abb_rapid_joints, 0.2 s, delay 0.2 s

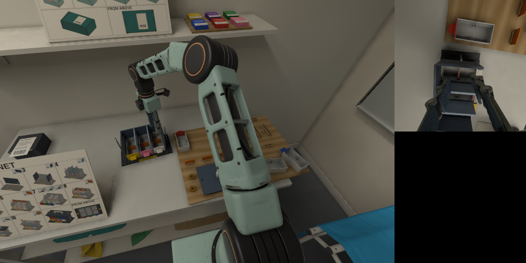R joints 0 53 33 73 -29 63 98, 603 197 158, -1 0 -100, -89 -46 1, 44. Torso joints 424. Base. Head -12 47. Camera -3 118 740, 66 -14 -73, -21 -98 0
MoveAbsJ [0.0,52.9,33.1,73.0,-29.1,62.8,98.4], vmax, fine, tool0;
g_MoveTo 44.0;
Set_torso [424.3];
Set_base [0.0,0.0,0.0];
Set_head [-12.1,47.2];

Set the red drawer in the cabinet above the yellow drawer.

MoveAbsJ [4.7,55.0,39.8,73.0,-34.7,65.8,68.8], vmax, fine, tool0;
Set_torso [423.3];
Set_base [0.1,-0.1,0.0];
